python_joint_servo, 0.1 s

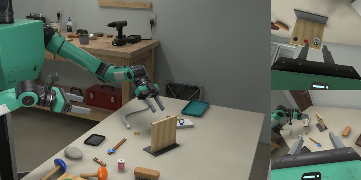R joints 26 59 -18 115 -91 44 -12, 616 -273 253, 62 70 -36, 70 -70 -15, 82. L joints 55 20 -50 80 43 -53 16, 809 52 147, 67 -44 -60, 51 86 -7, 42. Torso joints 629. Camera 1201 -1274 707, -33 88 -32, 93 36 2
right.servo_j([0.454, 1.033, -0.321, 2.005, -1.581, 0.771, -0.209])
right.gripper.move(0.082)
left.servo_j([0.966, 0.357, -0.872, 1.396, 0.756, -0.932, 0.272])
left.gripper.move(0.042)
torso.move(0.629)

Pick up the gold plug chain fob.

right.servo_j([0.572, 0.937, -0.474, 2.023, -1.865, 0.841, 0.042])
right.gripper.move(0.079)
left.servo_j([0.954, 0.440, -0.818, 1.492, 0.989, -1.010, 0.200])
